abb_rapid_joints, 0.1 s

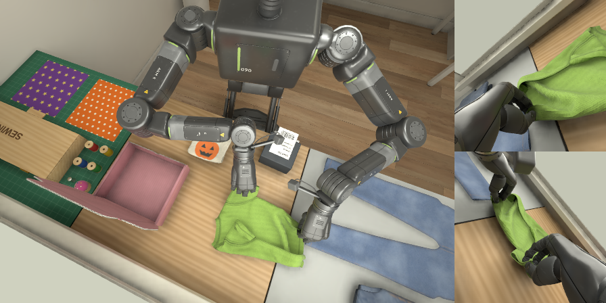R joints 87 20 -88 115 43 -87 81, 450 29 77, 1 0 -100, 97 24 1, 0, tips 16 48 120, 25 56 125, 3 55 124, -13 52 122, -28 53 109. L joints 62 51 -59 107 43 -72 48, 550 230 42, 1 0 -100, -100 6 -1, 0, tips 16 -47 121, 18 -62 126, 4 -57 125, -12 -52 122, -28 -55 109. Torso joints 206. Base. Camera 613 -1 779, -36 -8 -93, -19 98 -1
T_ROB_R: MoveAbsJ [86.7,19.8,-88.1,115.5,42.9,-86.9,81.5], vmax, fine, tool0;
T_ROB_R: g_MoveTo 0.0;
T_ROB_R: Set_thumb [15.9,48.3,120.2];
T_ROB_R: Set_index [25.4,56.4,124.8];
T_ROB_R: Set_middle [3.3,55.1,124.2];
T_ROB_R: Set_ring [-12.9,51.5,121.9];
T_ROB_R: Set_little [-27.9,53.2,109.4];
T_ROB_L: MoveAbsJ [62.1,50.7,-58.9,107.3,42.9,-72.2,47.9], vmax, fine, tool0;
T_ROB_L: g_MoveTo 0.0;
T_ROB_L: Set_thumb [16.4,-47.5,120.7];
T_ROB_L: Set_index [18.1,-61.6,125.7];
T_ROB_L: Set_middle [3.7,-57.5,125.3];
T_ROB_L: Set_ring [-12.2,-52.4,121.5];
T_ROB_L: Set_little [-27.9,-55.1,109.5];
Set_torso [206.2];
Set_base [0.0,0.0,0.0];

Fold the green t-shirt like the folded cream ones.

T_ROB_R: MoveAbsJ [86.9,20.8,-87.8,118.2,43.4,-88.0,81.9], vmax, fine, tool0;
T_ROB_R: Set_thumb [19.0,70.1,107.5];
T_ROB_R: Set_index [19.6,39.4,116.6];
T_ROB_R: Set_middle [4.2,47.4,120.5];
T_ROB_R: Set_ring [-12.9,51.8,121.8];
T_ROB_R: Set_little [-27.8,53.6,109.4];
T_ROB_L: MoveAbsJ [61.9,52.4,-60.1,110.6,42.8,-72.3,49.9], vmax, fine, tool0;
T_ROB_L: Set_thumb [19.7,-71.0,107.5];
T_ROB_L: Set_index [19.5,-39.3,116.8];
T_ROB_L: Set_middle [4.6,-47.1,120.3];
T_ROB_L: Set_little [-28.0,-55.0,109.5];
